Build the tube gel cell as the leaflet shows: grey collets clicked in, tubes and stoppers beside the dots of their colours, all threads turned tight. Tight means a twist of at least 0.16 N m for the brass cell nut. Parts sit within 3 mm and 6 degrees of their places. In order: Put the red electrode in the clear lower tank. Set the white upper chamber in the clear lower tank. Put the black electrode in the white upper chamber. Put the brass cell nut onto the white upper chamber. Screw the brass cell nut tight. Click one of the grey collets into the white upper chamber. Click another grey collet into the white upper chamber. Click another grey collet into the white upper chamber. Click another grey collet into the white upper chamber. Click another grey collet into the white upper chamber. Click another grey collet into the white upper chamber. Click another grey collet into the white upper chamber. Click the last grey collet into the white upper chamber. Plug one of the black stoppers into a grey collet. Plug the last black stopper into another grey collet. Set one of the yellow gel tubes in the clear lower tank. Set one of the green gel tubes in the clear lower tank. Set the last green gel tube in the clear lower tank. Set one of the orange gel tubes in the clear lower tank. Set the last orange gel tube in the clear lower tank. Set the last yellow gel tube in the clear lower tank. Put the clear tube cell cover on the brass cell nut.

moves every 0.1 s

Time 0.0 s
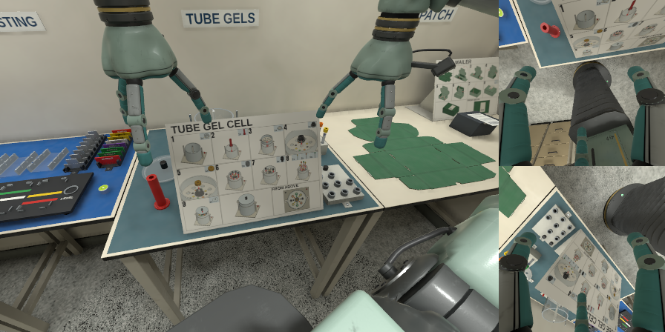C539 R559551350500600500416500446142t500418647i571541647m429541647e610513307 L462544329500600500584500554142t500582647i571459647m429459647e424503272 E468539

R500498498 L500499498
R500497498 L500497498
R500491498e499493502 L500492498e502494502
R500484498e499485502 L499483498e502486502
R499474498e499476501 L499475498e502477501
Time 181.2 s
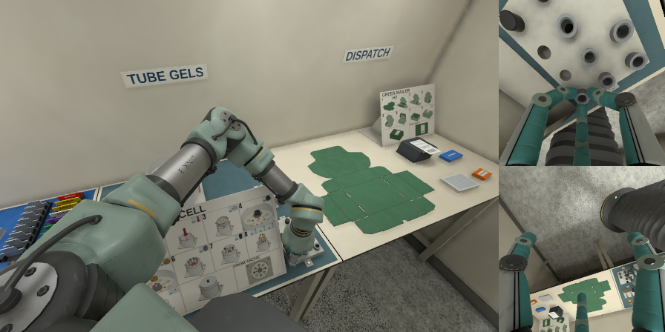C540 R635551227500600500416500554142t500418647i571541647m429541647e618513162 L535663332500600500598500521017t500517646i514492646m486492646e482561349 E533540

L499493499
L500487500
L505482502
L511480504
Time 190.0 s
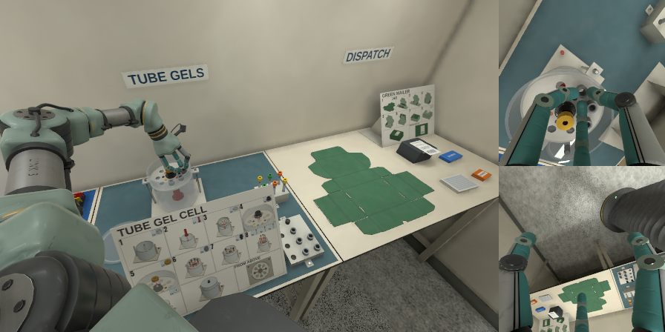C540 R636552227500600500416500554142t500418647i571541647m429541647e619514162 L434629402524597507597476494013t500517647i511494647m488493647e400553333 E533540

L501496499500500505500t500495500i495503500m505503500
L501497499500500505500t500495500i495503500m505503500
L502500499500500505500t500495500i495503500m505503500
L502506499499500504500t500495500i496502499m505503499
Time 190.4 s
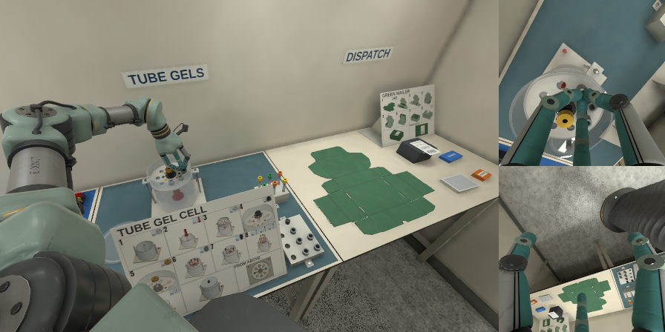C540 R636552227500600500416500554142t500418647i571541647m429541647e619514162 L434629402519598507598482494002t500510647i507497647m492496648e401552334 E533540

L502511499499500504500t500495500m504502499
L501514499
L500514498t500496498i493503497m507503497
L498514498t500495497i493503497m507503497
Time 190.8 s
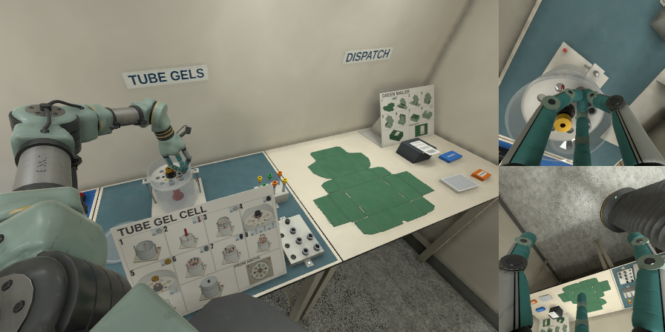C540 R636552227500600500416500554142t500418647i571541647m429541647e619514163 L435631403516599507599485494000t500509648i506498647m495498647e403552336 E533540

hold
Lt500495497i494502497m505502497
hold
Lm504502498
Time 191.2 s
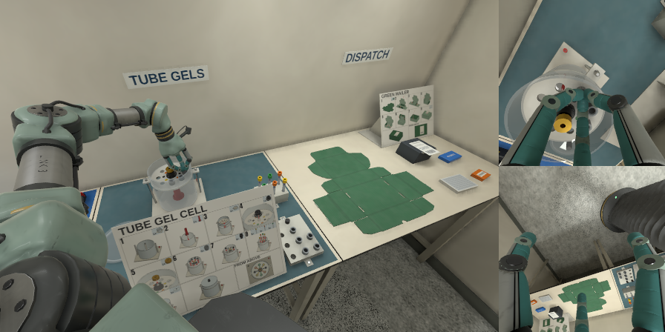C540 R636552228500600500416500554142t500418647i571541647m429541647e619514164 L435631404516599507599485494000t500510647i506499646m495499646e403553337 E533540

L499510498t500484491i481509488m517509488
L499504498t500474483i469515475m530516475
L499495498t500469477i463519465m535519465
L498481498m535519465
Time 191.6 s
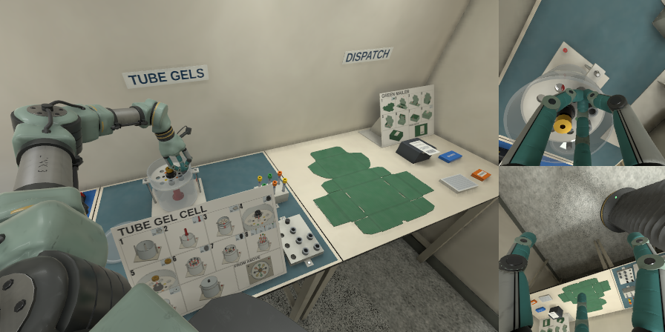C540 R636552228500600500416500554142t500418647i571541647m429541647e619514163 L435632403515599506599485494000t500509647i505500645m495499646e403552336 E533540

L500467498t500470478i464518466m535518466
L508463498500499500500t500479485i473513477m526513477
L520470498499498501500t500498496i495500494m504501494
L539484500499496501500t500512500i512491500m488491500
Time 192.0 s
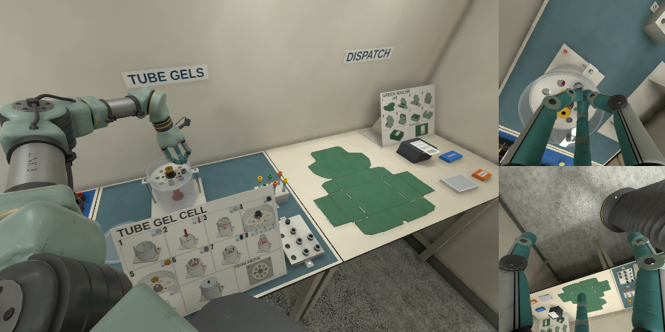C540 R636552227500600500416500554142t500418647i571541647m429541647e619514162 L437622402515599506599485495000t500509646i506499645m495499645e403549334 E533540

L555495502499495502500t500513501i513490501m486490501
L566505503498495502500
L569510502498495502500
L569512498498494502500e548498523
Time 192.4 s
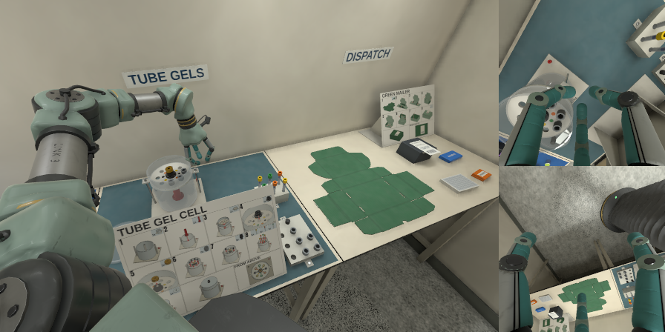C540 R636552227500600500416500554142t500418647i571541647m429541647e619514162 L457622403512599504599488501026t500521647i518490646m482489646e414547342 E533540

L567512494499493502500e547499520
L566512489499493502500e548499518
L566512485499494502500e548503516
L565513481499494502500
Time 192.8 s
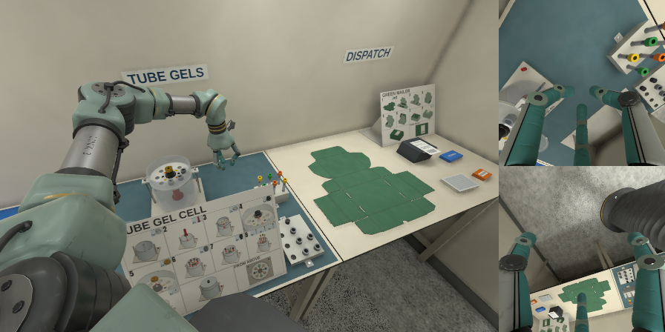C540 R636551227500600500416500554142t500418647i571541647m429541647e619514162 L480626401509600503599491509027t500522647i518489647m481489646e430546348 E533540

L564514477499494502500
L562514472499493501500
L560514467499493501500
L557513463499493502500
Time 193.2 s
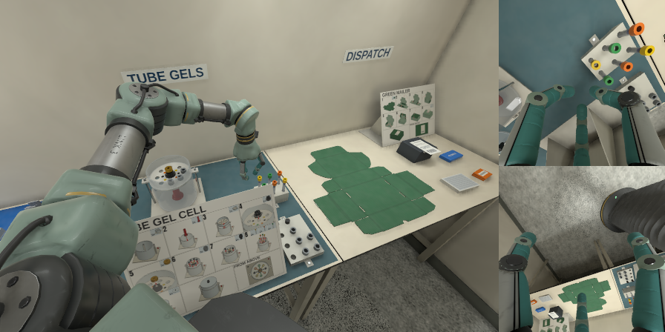C540 R636551227500600500416500554142t500418647i571541647m429541647e618514162 L499631394507600502598493516027t500522647i518489647m481489646e444548352 E533540

L554513459499494502500
L551512455499494502500
L548513452499494502500
L545514449499494502500
